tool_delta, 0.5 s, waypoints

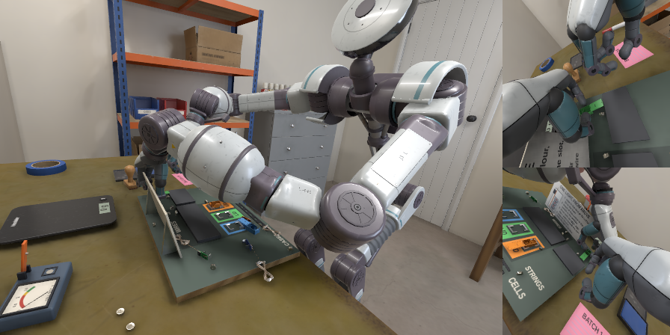R -203 286 771, 0 100 0, -54 0 -84, 3, tips 24 41 133, 27 75 136, 9 54 93. L -264 331 661, 0 100 -1, 72 -1 -69, 10, tips 24 -37 133, 26 -79 135, 9 -54 93. Base. Camera 357, 3 31 95, 100 -9 0

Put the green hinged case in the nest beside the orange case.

R500500500500500500499t500500500i500500500m499500500 L501500502500500500493t500495500i500505500m500500499
